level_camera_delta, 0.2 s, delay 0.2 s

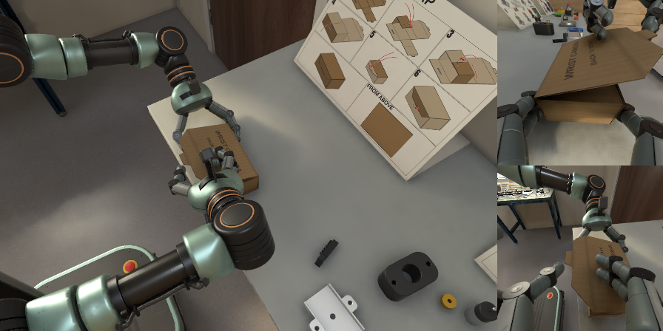R -99 592 365, -38 50 78, 90 0 44, 46, tips 0 -32 146, 12 30 147, -12 31 146. L -85 675 465, 41 47 -78, -89 0 -46, 88, tips 0 53 145, 12 -53 147, -12 -53 148. Base. Camera 1500, -1 85 52, 100 1 0

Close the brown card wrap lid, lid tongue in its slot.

R493525510500500500499t500500500i500500500m500497500 L500500500500500500485t500485500i500508501m500515500 B500500500
